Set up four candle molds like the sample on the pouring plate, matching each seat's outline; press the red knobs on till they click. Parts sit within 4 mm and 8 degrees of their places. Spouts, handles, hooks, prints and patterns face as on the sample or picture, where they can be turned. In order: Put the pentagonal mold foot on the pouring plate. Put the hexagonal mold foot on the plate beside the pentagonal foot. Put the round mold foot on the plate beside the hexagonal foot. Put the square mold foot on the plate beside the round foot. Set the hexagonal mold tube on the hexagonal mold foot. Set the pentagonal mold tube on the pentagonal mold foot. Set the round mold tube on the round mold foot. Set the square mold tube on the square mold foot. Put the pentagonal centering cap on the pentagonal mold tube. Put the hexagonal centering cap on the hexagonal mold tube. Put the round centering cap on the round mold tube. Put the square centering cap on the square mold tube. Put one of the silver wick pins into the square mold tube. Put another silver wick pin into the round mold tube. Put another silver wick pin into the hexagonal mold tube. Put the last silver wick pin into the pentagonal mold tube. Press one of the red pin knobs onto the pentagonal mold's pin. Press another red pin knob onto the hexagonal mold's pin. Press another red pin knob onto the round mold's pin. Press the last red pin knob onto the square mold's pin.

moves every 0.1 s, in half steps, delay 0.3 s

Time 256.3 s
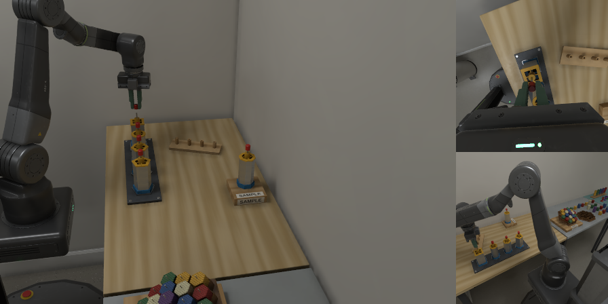C530 R421674625500600499600500503015e374569560

R500522496
R500518498
R498520498
R498520498
R498516498498502500510
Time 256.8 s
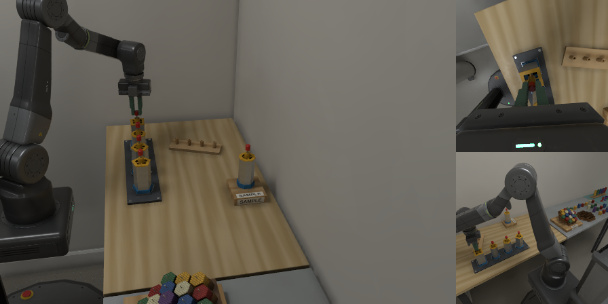C530 R421679625500600500600500503015e376570562

R500506498
R500498498
hold
hold
hold
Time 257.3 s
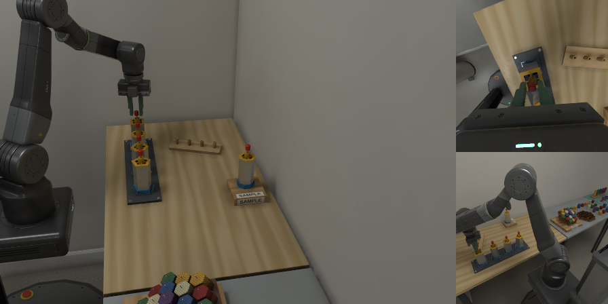C530 R421679625500600499600500502025e375570562

R500496498
hold
hold
hold
R498494498500500500520
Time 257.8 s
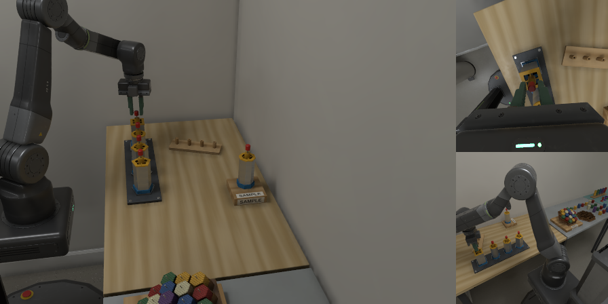C530 R421678625500600499600500502025e375570562

R498480498
R500460498
R500440498
R496430492
R487432479
R480442467
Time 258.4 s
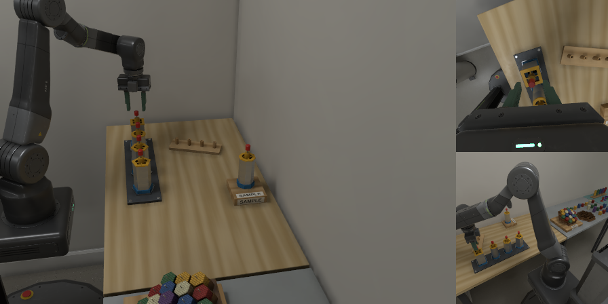C530 R421671625500600499600500502045e374568559

R476450461
R480458465
R487468477
R495480490
hold
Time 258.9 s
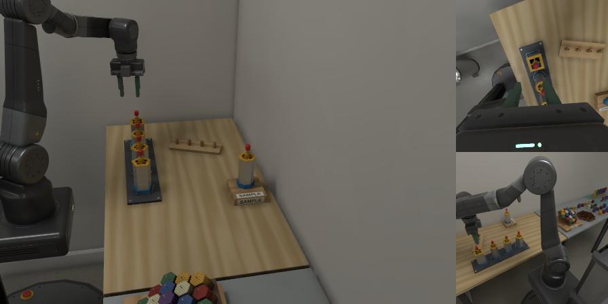C530 R416656617500600499600500502045e368564546

R500498498
hold
hold
hold
hold
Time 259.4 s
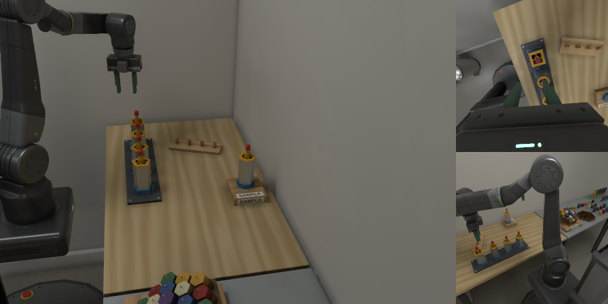C530 R416653616500600499600500502045e367563545

hold
hold
hold
hold
hold
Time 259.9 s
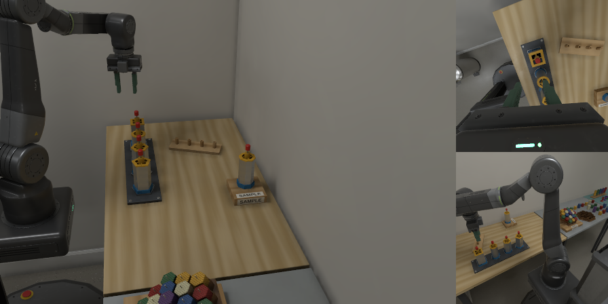C530 R416653616500600499600500502045e367563545

done
